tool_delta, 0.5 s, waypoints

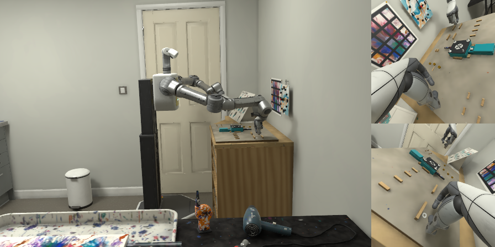R 496 506 2213, -1 100 5, -6 -5 100, 9, tips 17 33 122, 18 69 123, 7 47 80, -11 43 71. L 344 413 2732, 0 100 0, -80 0 60, 6, tips 17 -35 122, 18 -67 124, 6 -47 80, -11 -43 71. Base. Camera 1437, -1 18 98, 100 4 0

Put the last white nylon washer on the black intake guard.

R504500534499500500501t500500500i500500500m500499500r500500500 L500500500500500500499t500500500i500500500m500500500r500500500 B500500500
